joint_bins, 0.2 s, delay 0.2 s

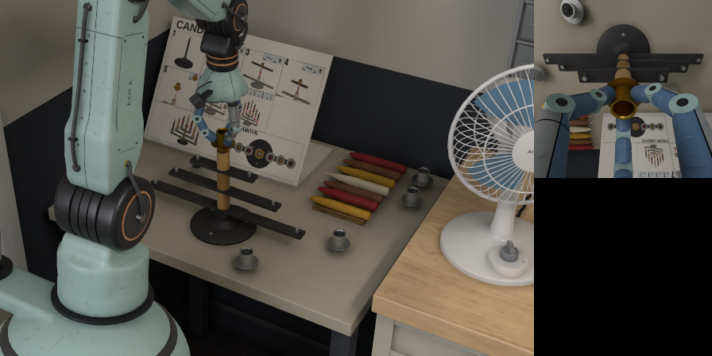R joints -3 -4 122 -1 52 -57, 340 15 219, 1 0 -100, 50 87 0, 21, tips 0 -18 146, 16 9 146, -16 10 146. Torso joints 222. Base. Camera -848 -716 1039, 74 39 -55, 48 -88 2

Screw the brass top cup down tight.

129 129 127 129 129 207 11 128 128 128 128 128 128 128 128 128 128 128 128 128
